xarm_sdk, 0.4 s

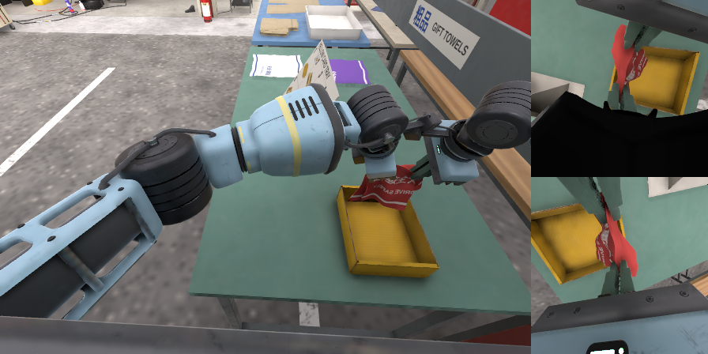R 518 -314 1007, 34 2 -94, 94 0 34, 4. L 522 -232 1010, 31 -42 -85, -94 0 -34, 5. Base. Camera 143 4 1395, 66 3 -75, 5 -100 0
right.set_servo_cartesian([517.9, -314.2, 1006.5, 159.9, -1.0, 90.3])
right.set_gripper_position(32)
left.set_servo_cartesian([522.4, -231.7, 1009.6, -158.0, -23.2, -98.8])
left.set_gripper_position(37)
base.move(0.0, 0.0, 0.0)

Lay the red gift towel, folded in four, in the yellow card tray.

right.set_servo_cartesian([520.7, -320.0, 992.5, 157.6, -0.6, 90.4])
right.set_gripper_position(0)
left.set_servo_cartesian([525.1, -236.2, 996.5, -155.9, -23.4, -100.3])
left.set_gripper_position(0)
base.move(-0.1, -0.1, 0.0)
